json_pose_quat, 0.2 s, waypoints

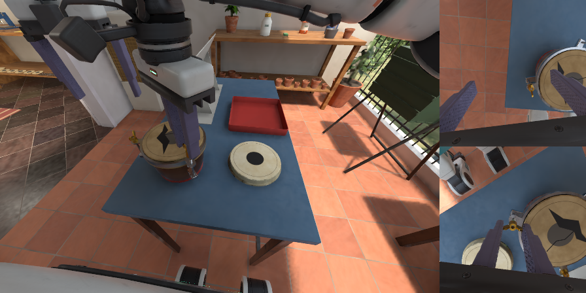R 353 108 185, 0 0 -100, 62 79 0, 33. L 460 338 236, 0 0 -100, 23 -97 0, 128. Base. Head 8 46. Camera 150 11 405, 69 10 -72, 14 -99 0
{"right": {"position": [0.353, 0.108, 0.185], "rotation": [0.001, -0.327, -0.945, -0.002], "gripper": 0.033}, "left": {"position": [0.460, 0.338, 0.236], "rotation": [0.001, -0.993, -0.117, 0.000], "gripper": 0.128}, "base": [0.000, 0.000, 0.000], "head": [0.140, 0.804]}

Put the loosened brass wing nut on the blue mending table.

{"right": {"position": [0.337, 0.092, 0.191], "rotation": [0.000, -0.478, -0.878, -0.002], "gripper": 0.023}, "left": {"position": [0.476, 0.298, 0.226], "gripper": 0.088}}
